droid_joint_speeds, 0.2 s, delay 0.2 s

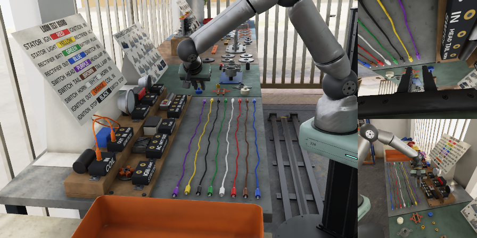R joints 31 27 -12 98 -35 70 -59, 316 -418 98, -54 -35 -77, 54 -84 0, 19. Torso joints 424. Base. Camera 1241 560 527, -59 -71 -39, -75 65 -5

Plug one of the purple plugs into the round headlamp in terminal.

[-0.07, 0.18, -0.09, 0.17, -0.30, -0.20, 0.22, 0.82, 0.000, 0.000, 0.000, 0.00]
